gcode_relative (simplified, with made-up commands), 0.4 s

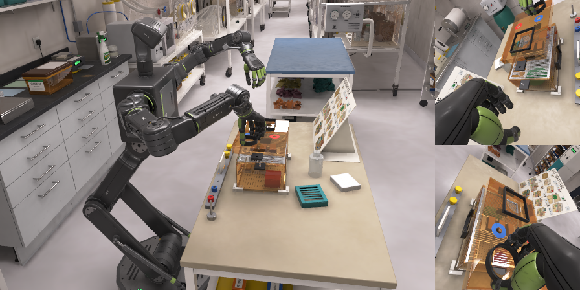R 449 -164 1053, -2 -1 -100, 37 93 -2, 57, tips 16 12 124, 22 85 125, 4 85 125, -13 76 122, -27 79 109. L 414 308 1113, 0 0 -100, -64 77 0, 31, tips 15 -24 125, 21 -70 126, 4 -70 125, -12 -70 122, -28 -73 109. Base. Camera 608 -1460 1665, -19 88 -44, 98 18 -5

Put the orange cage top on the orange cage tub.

T1 G91 G1 X4.0 Y43.8 Z-17.0 A-0.1 B0.0 C0.0 S42.5
T1 M100 (ring) 0.4 -1.9 -0.4
T2 G91 G1 X0.2 Y1.0 Z-0.3 A0.0 B0.0 C0.0 S30.7
